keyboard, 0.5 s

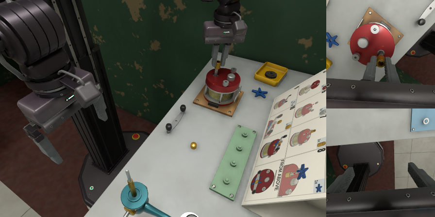R -172 311 251, 0 100 0, -51 0 -86, 110. L 165 345 559, 0 100 0, -100 0 -1, 16. Base. Camera 489, -2 70 72, 100 3 0

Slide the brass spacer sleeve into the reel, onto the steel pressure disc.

L> f1 q21 x16
